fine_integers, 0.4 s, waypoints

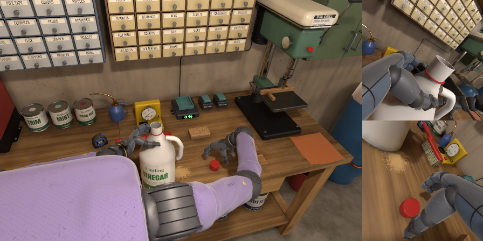R 448 -572 74, -6 -3 -100, 77 64 -6, 83, tips 17 -11 104, 26 92 106, 7 92 106. L 431 -288 284, 1 -96 -26, -100 0 -1, 61, tips 18 -3 106, 26 -80 106, 7 -80 106. Camera -219 -194 918, 73 -22 -64, -26 -97 4
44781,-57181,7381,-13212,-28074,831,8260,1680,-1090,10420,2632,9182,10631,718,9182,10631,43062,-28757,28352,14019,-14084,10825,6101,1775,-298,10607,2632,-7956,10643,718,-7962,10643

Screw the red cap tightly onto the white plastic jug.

44740,-57163,6937,-13215,-28135,891,8260,1687,-1155,10412,2632,9184,10625,718,9237,10621,43063,-28742,28203,14062,-14022,10751,4605,1755,-2971,10315,2632,-6046,10469,718,-6907,10570
